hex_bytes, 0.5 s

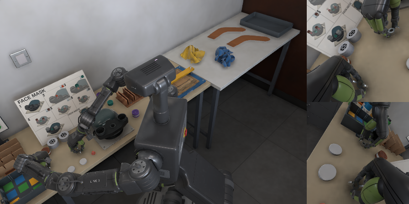R -499 1113 810, 0 100 0, -92 0 -39, 8, tips 15 30 124, 15 62 125, 6 44 74, -10 40 66, -21 39 59. L -648 1113 718, 0 100 0, 6 0 -100, 9, tips 15 -28 124, 15 -62 126, 6 -43 74, -10 -40 66, -21 -39 60. Base. Camera 1128, -5 69 73, 100 7 0

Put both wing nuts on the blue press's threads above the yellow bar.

807808761800800800FFF80184E7E28037B37E58018037D38017F57D18048017CD8007FF769800800800FFF8087797D98178687E58017FD7C98018017BE8097FC7C9800800800
